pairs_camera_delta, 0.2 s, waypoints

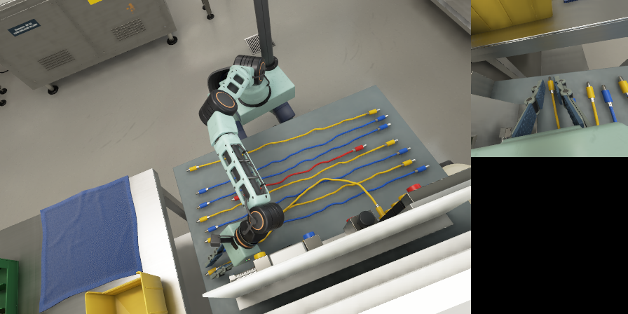R -64 328 862, -49 65 58, -46 -76 46, 25. Camera 934, -19 -43 -88

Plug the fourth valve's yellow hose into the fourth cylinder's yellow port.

position x=+4 y=+7 z=+12 rotation rx=-1.8 ry=-2.6 rz=+1.1
